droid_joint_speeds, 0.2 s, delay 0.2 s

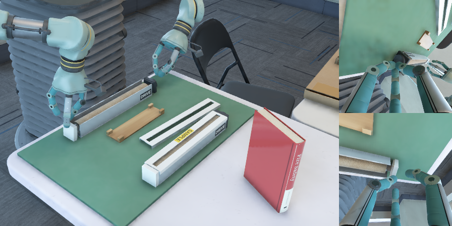R joints 86 64 -97 102 -130 110 -66, 434 -412 84, -13 -12 -98, -34 -93 16, 32, tips 0 -4 147, 29 17 147, -30 17 146. L joints 66 30 -83 96 -101 61 3, 475 -27 59, -7 -68 -73, 82 -46 35, 0, tips 0 7 146, 7 -4 147, -6 -4 147. Torso joints 213. Camera 1152 -1029 727, -44 69 -57, 84 55 2

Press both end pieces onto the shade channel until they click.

[-0.21, 0.18, 0.24, -0.33, 0.56, -0.24, -0.03, 0.84, 0.000, 0.000, 0.000, -0.015, -0.008, 0.000, 0.011, -0.006, 0.000, -0.03, -0.04, -0.01, -0.05, 0.00, -0.01, -0.02, 1.00, 0.000, 0.000, 0.000, 0.000, 0.000, 0.000, 0.000, 0.000, 0.000, 0.000]
